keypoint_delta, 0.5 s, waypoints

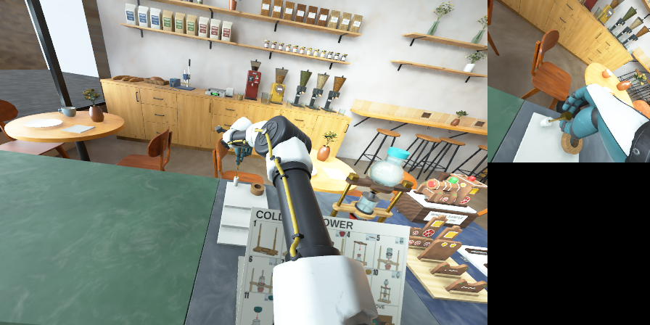R 35 403 763, 1 100 0, 21 0 98, 19, tips 15 30 124, 24 64 125, 6 64 125, -10 40 66, -22 39 60. Base. Head -57 23. Camera 1324, 7 47 88, 99 -14 0

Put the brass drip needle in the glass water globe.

R500500500505500520496500482t500507499i500493500m500495499r500500500l501500498 B500500500 E500500
